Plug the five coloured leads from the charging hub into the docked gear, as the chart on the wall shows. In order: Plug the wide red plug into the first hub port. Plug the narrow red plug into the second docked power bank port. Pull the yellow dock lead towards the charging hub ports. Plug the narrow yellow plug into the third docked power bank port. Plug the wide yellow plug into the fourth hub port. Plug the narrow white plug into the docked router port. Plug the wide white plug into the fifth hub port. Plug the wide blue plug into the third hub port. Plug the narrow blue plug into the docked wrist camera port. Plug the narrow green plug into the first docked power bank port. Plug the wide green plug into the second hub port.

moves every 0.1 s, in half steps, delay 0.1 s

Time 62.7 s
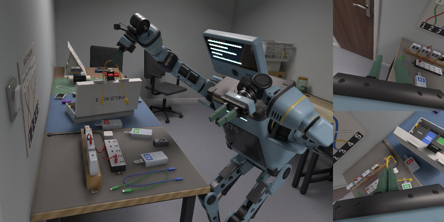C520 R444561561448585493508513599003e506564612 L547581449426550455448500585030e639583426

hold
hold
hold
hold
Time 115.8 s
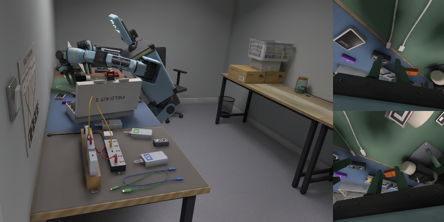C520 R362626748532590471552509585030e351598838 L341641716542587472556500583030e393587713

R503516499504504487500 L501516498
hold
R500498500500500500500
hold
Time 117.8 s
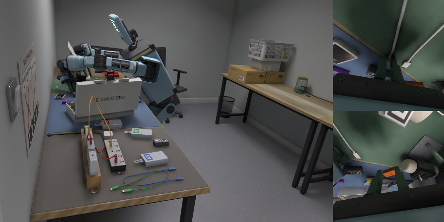C520 R363631746542587472555500583030e351602836 L343655713539588474555501584011e393593707

R503532438505490504500 L498468468515502526500
R497538430507488504500 L498470461517502526500
R482540431505488504500 L496470455517500526500
R463540444 L496470453517500524500
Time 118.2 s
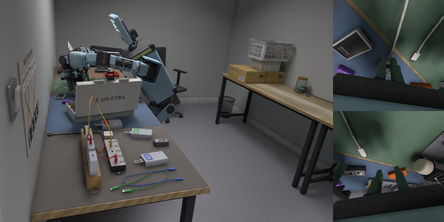C520 R362638733542588479549498587030e355602821 L342649705521596484555502583011e401585692

R446538460498506499500 L498472453517500520500
R440534472494512498500 L499474458512500514500e534488458
R450528478492512498500 L501478465508500509500e523490474
R469518484494510498500 L500482475505500504500e518494485
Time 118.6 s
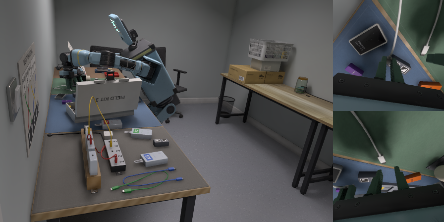C520 R351645724542587475552499585030e362604807 L342643695507600494555501584011e411581679

hold
hold
hold
hold
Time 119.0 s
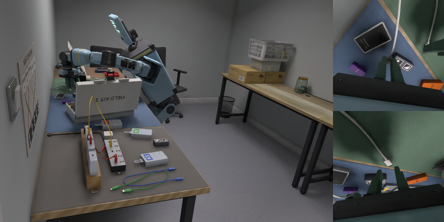C520 R349647723542586473555500584030e363606805 L342641693506600496555500583011e413580677

hold
R501500498e500482500
Re500472500
R498498499e501474503
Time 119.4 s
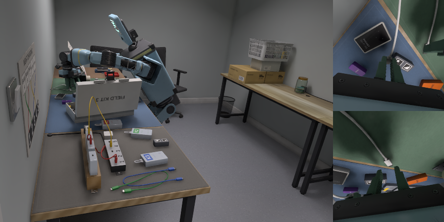C520 R349647723542587473555500584030e363604805 L342641693506600496555500584011e413580677

Re502476501
Re503478499
Re504476499
Re505476497
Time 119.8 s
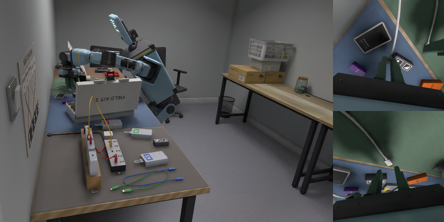C520 R349647723542586473555500584030e364599805 L342641693506600496555500584011e413580677

Re505480497
hold
hold
R498498499
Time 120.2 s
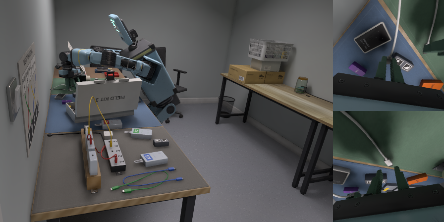C520 R349647723542586473555500584030e364595804 L342641693506600496555500584011e413580677

hold
R500500500
Re496512505
hold
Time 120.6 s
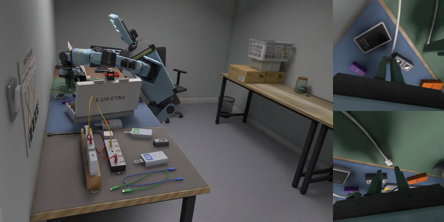C520 R349647722542587473555500584030e365595804 L342641693506600496555500584011e413580677

Re496522505
R504504499500492500500
R511514499500480500500
R513522498499478502500
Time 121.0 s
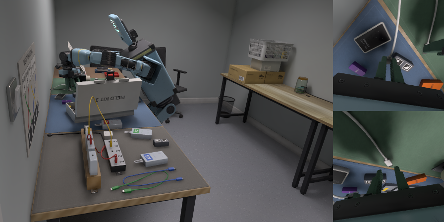C520 R349648723543586474551500586030e364599804 L342641693506600496555500584011e413580677

R507530498
R502532501
R499528502
R500520500
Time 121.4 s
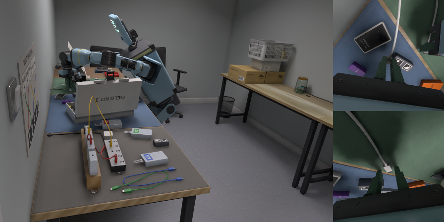C520 R351654722544587477544500590030e366603801 L342641693506600496555500584011e413580677

R500510500
hold
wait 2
R500504500500500500470
hold
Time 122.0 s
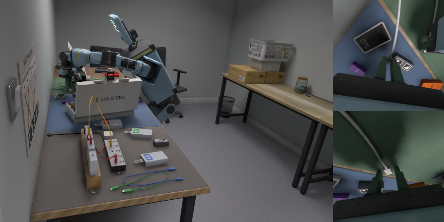C520 R351655723545587477545500590030e366604801 L342641693506600496555500584011e413580677

R499504497
hold
R501502498 L501498498
R506484500 L503482497
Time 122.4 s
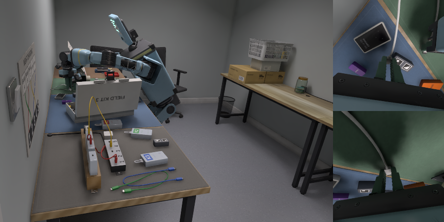C520 R351655723545587478545500590015e366604801 L342641693506600495555500584011e413580677

R512458502 L506462495
R517422507 L514430496
R519398514499498504500 L520406498499498504500
R514392521495494517500e479436552 L520398502496492513500
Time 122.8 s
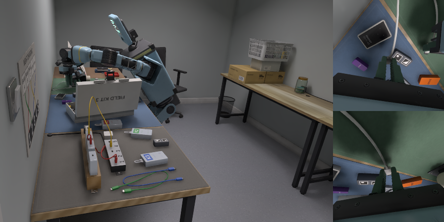C520 R353646723544587477545501590015e364598804 L343633692506600496555500584011e415577677

R507392525490490530500e482426562 L519402506492486525500
R497396530487486542500 L516410509488480536500
R491400535487484548500 L515418511489476543500e555480467
R486406538490484551500 L510424514493474548500e546506460
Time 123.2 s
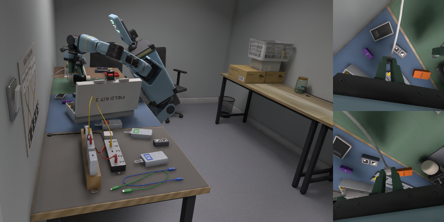C520 R354623729526593474536516592015e360582817 L347612694489599489545515588011e425566673

R479412539493482554500 L506432513496472551500e535520463
R475422540497482556500 L505438512499472550500e522528469
R475424540499482556500 L500440513503474549500e521522475
R475428540501484555500e516456547 L498444512508476547500e520508483
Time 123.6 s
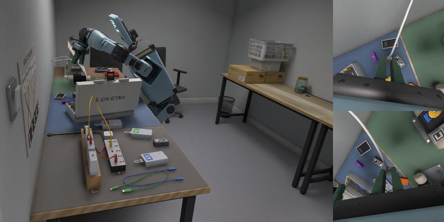C520 R350603738491594468513533594015e363565830 L349596697457588479517530594011e433569665

R472430541505484556500e504482539 L498444512511476543500e515508486
R470430543507486557500e496498532 L497442510516476543500e507512490
R470428543510488556500e493504527 L493440508518478542500
R471424543514488555500e498498525 L493436508519480540500
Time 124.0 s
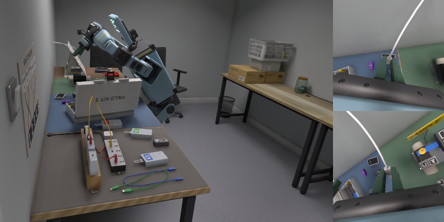C520 R344587747456583467488531594015e364559840 L349583699433570475489524597011e437571662

R471418545516490555500e501494523 L495430509519480538500
R473412546517494554500e510482526 L497424510517484531500e489498507
R476414543516496547500e514480523 L497424510514488523500e482498511
R483430532512498533500e506490514 L497444503508494513500
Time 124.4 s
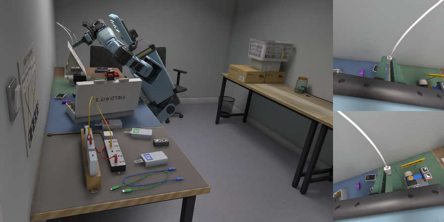C520 R338570757427562470471512595015e365557845 L348567701420553473472505596011e437570663

R491452520508498519500e503494509 L499464502503498505500
R495478509 L502484501
R497494501501500503500 L500496500
hold
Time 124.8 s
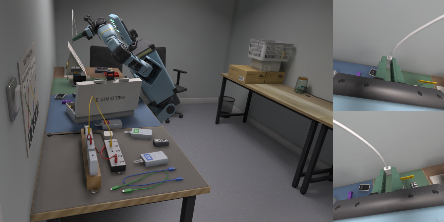C520 R335558762418550473469500595015e366556848 L347559702418550473468500595011e436568664

hold
hold
R502500501
hold
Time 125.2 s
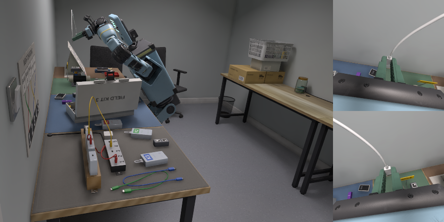C520 R335558762418550473469499595015e366555848 L347559702418550473468500595011e435568665

R502500501
hold
hold
hold
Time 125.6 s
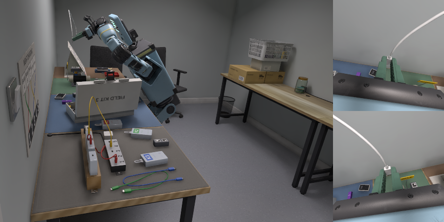C520 R336558762418550473469500595015e366555848 L347559702418550473468500595011e435568665

hold
hold
hold
B499502500
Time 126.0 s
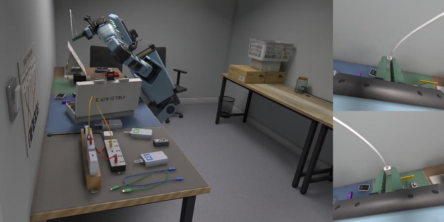C520 R336558762418550473469500595015e366555848 L347559702418550473468500595011e435568665

B499504500
B498505500
B498507500
B498508500
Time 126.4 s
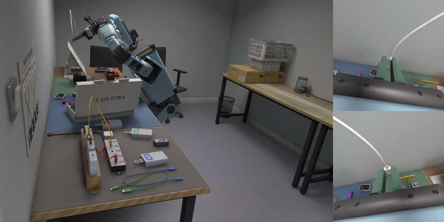C520 R336558760418550473469500595015e367555847 L348559701418550473468500595011e436568663

B497510500
B496511501
B496513501
B495514500
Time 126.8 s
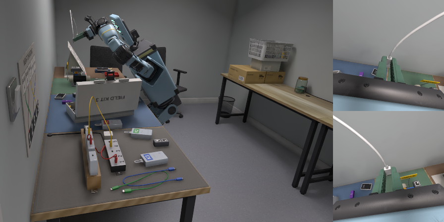C520 R339559757418550473469500595015e369555843 L351559697418550473468500595011e439568660

B495516500
B494517500
B494519500
B494520501
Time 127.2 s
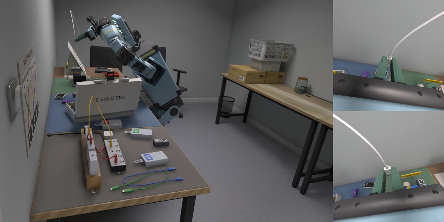C520 R343558751418550473468500595015e373555837 L355559691418550473468500595011e443568654

B493521501
B492523500
B492525500
B492526501
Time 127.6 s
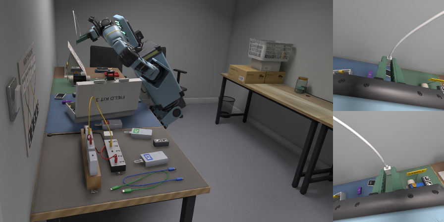C520 R349559743418550473468500595015e379555829 L361559683418550472468500595011e449568646

B492526501
B491527500
B491529500
B490531501
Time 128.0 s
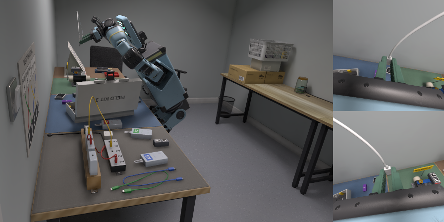C520 R356559733418550473468500595015e386555819 L368559673418550472468500595011e457568636

B490531501
B489532501
B489533501
B489534501
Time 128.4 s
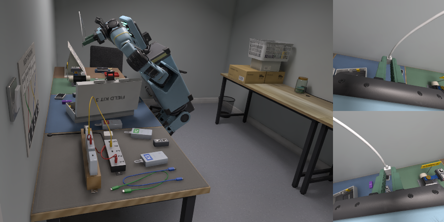C520 R365559721418550472468500595015e395555807 L377559661418550472468500595011e466568624

B489535500
B489536500
B488536501
B488537501
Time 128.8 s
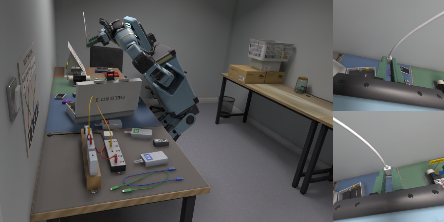C520 R375558707418550472468500595015e404555794 L387559648418550472468500595011e475568611

B488538501
B488538501
B487538501
B487539501
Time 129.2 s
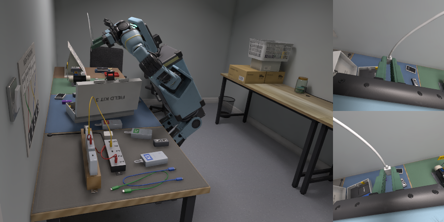C520 R385558693418550472467500595015e414555779 L398559633418550472467500594011e486568597

B487540501
B487540501
B487540500
B487540500
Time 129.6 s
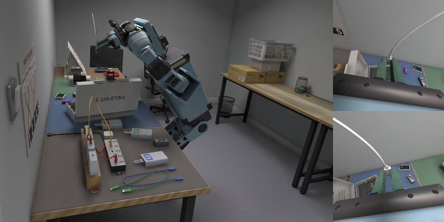C520 R397558678418550472467500594015e425555765 L409559618418550471467500594011e498568582

B487541501
B487541501
B487541501
B487541501
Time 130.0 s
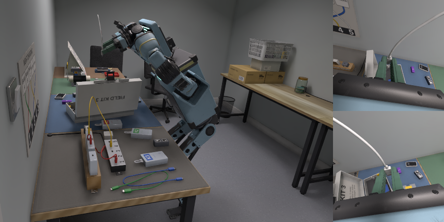C520 R408558663418550472467500594015e437555749 L420559603418550471467500594011e509568567

B487541501
B487540501
B487540501
B487540501
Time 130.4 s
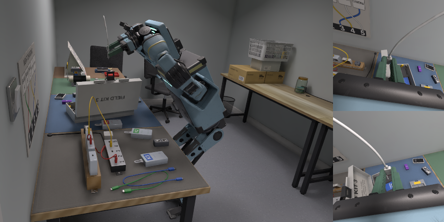C520 R419558647418550471467500594015e448555734 L432559587418550471467500594011e521568552

B487539501
B487539501
B488539500
B488538500
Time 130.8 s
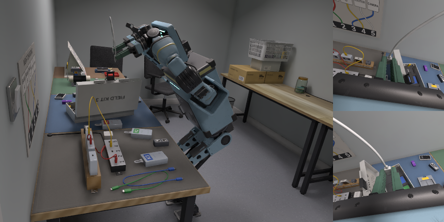C520 R431558632418550471466500594015e459555719 L444559573418550471466500594011e533568537

B488537501
B488536501
B488536501
B488535501
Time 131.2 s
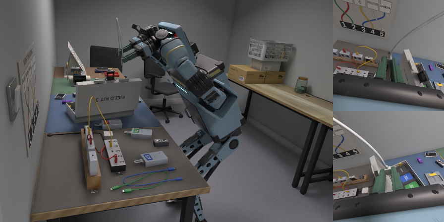C520 R441558618418550471466500594015e469555705 L454559559418550471466500594011e543568523

B489535501
B489534500
B490533500
B490532501
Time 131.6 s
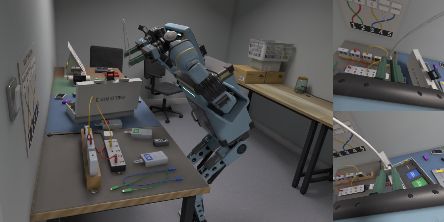C520 R451558605419550471466500594015e479555692 L464559545418550471466500594011e553568511

B490531501
B490529501
B491528501
B491527500
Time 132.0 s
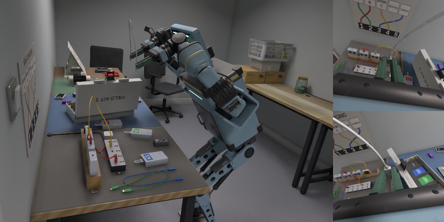C520 R460558593419550471466499594015e488555680 L473559534418550470466500594011e562568499

B492526500
B492525501
B492524501
B493522500
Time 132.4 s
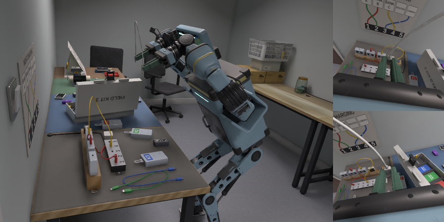C520 R467558583419550471466500594015e495555671 L481559524418550470466500594011e570568490

B493521500
B494519500
B494518501
B495517501
